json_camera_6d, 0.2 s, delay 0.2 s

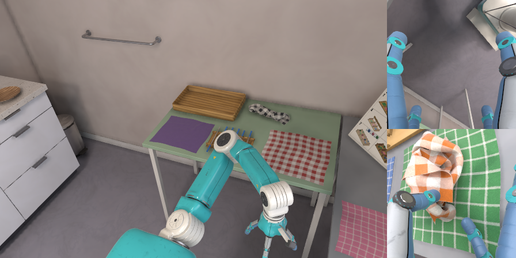R 352 776 653, 79 39 48, -59 70 41, 42, tips 0 -28 124, 94 0 111, 0 28 123, -94 0 111. L 241 345 926, 9 78 62, -41 60 -69, 126, tips 0 73 123, 73 0 123, 0 -73 123, -73 0 123. Base. Camera 1095, -9 -78 -62
{"right": {"position": [0.352, 0.776, 0.653], "rotation": [0.176, 0.602, -0.779, -0.589, 0.698, 0.406], "gripper": 0.042, "thumb": [0.000, -0.028, 0.124], "index": [0.094, 0.000, 0.111], "middle": [0.000, 0.028, 0.123], "ring": [-0.094, 0.000, 0.111]}, "left": {"position": [0.241, 0.345, 0.926], "rotation": [0.909, 0.194, -0.367, -0.407, 0.600, -0.689], "gripper": 0.126, "thumb": [0.000, 0.073, 0.123], "index": [0.073, 0.000, 0.123], "middle": [0.000, -0.073, 0.123], "ring": [-0.073, 0.000, 0.123]}, "base": [0.000, 0.000, 0.000]}

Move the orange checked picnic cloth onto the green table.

{"right": {"position": [0.366, 0.778, 0.657], "rotation": [0.185, 0.598, -0.780, -0.565, 0.714, 0.414], "gripper": 0.042, "thumb": [0.000, -0.028, 0.124], "index": [0.097, 0.000, 0.108], "middle": [0.000, 0.027, 0.123], "ring": [-0.097, 0.000, 0.108]}, "left": {"position": [0.241, 0.345, 0.926], "rotation": [0.909, 0.194, -0.368, -0.407, 0.600, -0.689], "gripper": 0.126, "thumb": [0.000, 0.073, 0.123], "index": [0.073, 0.000, 0.123], "middle": [0.000, -0.073, 0.123], "ring": [-0.073, 0.000, 0.123]}, "base": [0.000, 0.000, 0.000]}
